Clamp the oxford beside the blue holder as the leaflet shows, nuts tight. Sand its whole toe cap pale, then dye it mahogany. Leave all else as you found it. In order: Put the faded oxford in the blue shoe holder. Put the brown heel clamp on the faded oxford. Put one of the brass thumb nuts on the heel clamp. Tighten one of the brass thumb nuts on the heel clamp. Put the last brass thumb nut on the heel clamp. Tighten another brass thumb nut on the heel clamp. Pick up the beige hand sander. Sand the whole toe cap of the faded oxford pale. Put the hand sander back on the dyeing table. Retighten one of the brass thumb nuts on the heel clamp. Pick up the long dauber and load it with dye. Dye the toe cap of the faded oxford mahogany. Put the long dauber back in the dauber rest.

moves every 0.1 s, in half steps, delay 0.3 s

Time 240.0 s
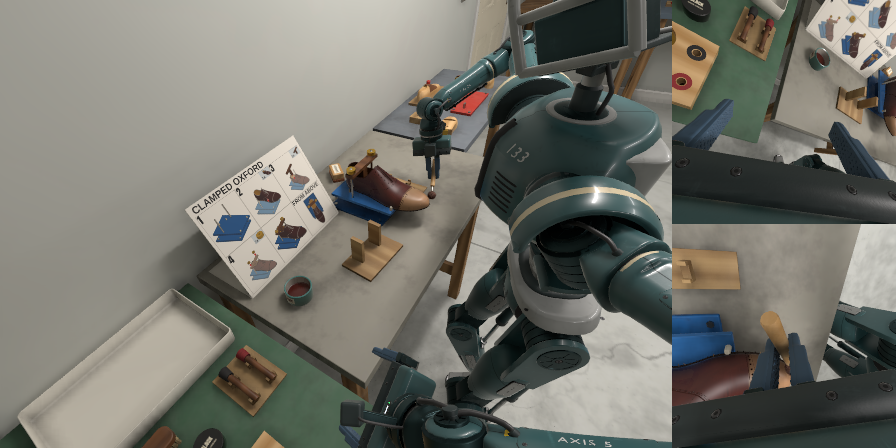C542 R566668491510597480593484468012e626587525 L500640312457569559548463579110e591573265

R491494523
R490496527
R488496527
R486496526
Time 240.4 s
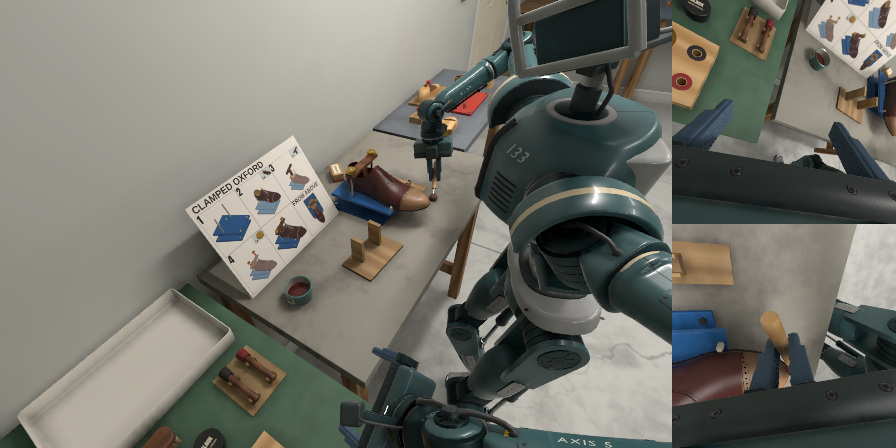C542 R566669490510597480593484468012e626587525 L500640312457569559548463579110e591573265

R484498524
R484500524
R485500522
R485498522
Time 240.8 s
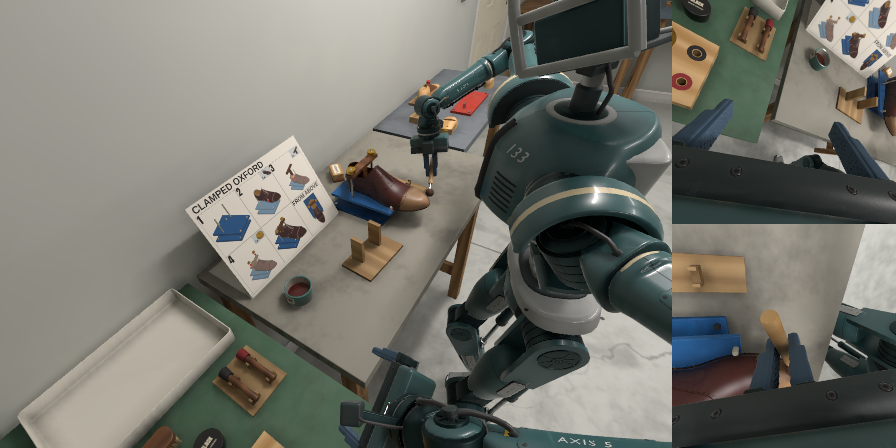C542 R564667495510597479593484468012e626587525 L500640312457569559548463579110e591573265

R483498520
R483500520
R481500520
R484500516
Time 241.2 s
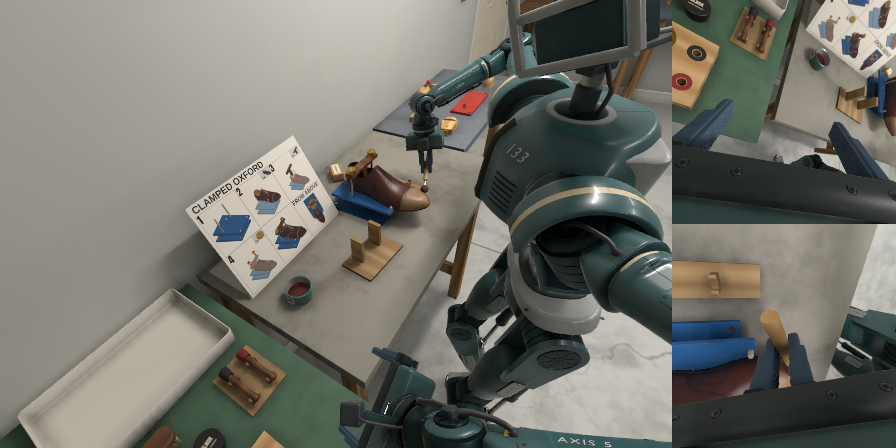C542 R561667500510597480593484468012e625588525 L500640312457569559548463579110e591573265

R496500501
R510500489
R517502480
R519502478
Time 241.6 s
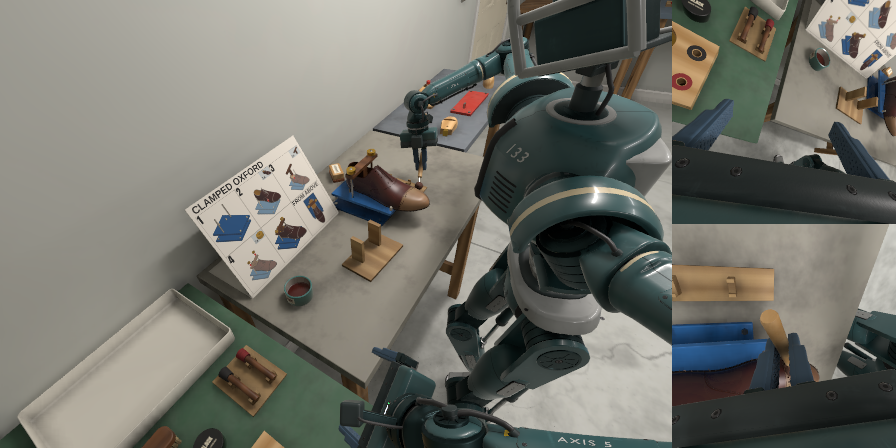C542 R558667504510597480593484468012e623591526 L500640312457569559548463579110e591573265

R517502478
R515502478
R513502478
R513502478
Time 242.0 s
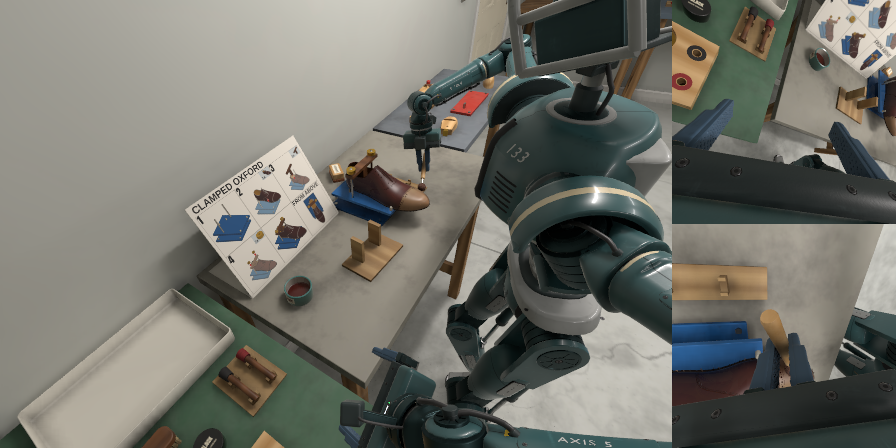C542 R560667501509598480593484468012e625589525 L500640312457569559548463579110e591573265

R512504475
R510504475
R507504477
R506506475
